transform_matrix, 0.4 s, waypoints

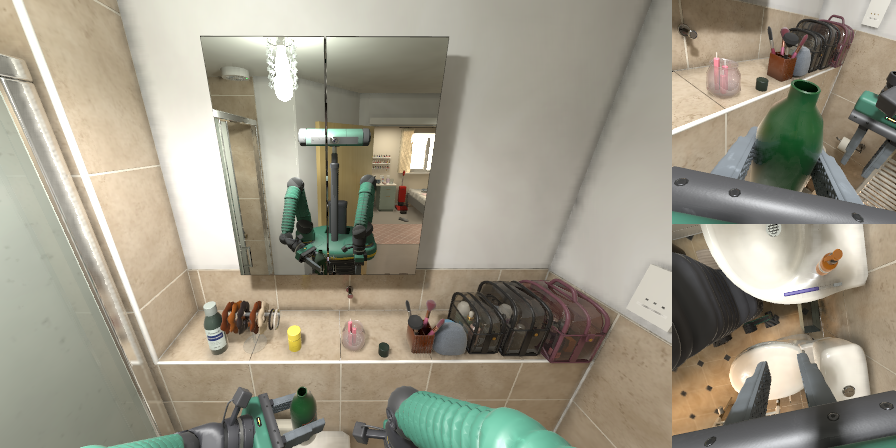R 353 -171 1156, 0 0 -100, 99 -12 0, 34. L 464 -4 1268, 38 -85 -37, -91 -41 0, 57. Base. Camera 126 -12 1852, 93 -13 -35, -14 -99 0
right matrix: 0.123 0.992 -0.005 0.353 0.992 -0.123 0.000 -0.171 0.000 -0.005 -1.000 1.156; gripper: 0.034
left matrix: 0.149 -0.914 0.379 0.464 -0.343 -0.407 -0.847 -0.004 0.927 -0.004 -0.374 1.268; gripper: 0.057
base: 0.000 0.000 0.000

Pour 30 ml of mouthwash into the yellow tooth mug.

right matrix: 0.123 0.992 -0.005 0.352 0.992 -0.123 0.000 -0.171 0.000 -0.005 -1.000 1.156
left matrix: 0.149 -0.913 0.379 0.464 -0.343 -0.407 -0.847 -0.004 0.927 -0.004 -0.374 1.268; gripper: 0.047
base: 0.000 -0.002 -0.148
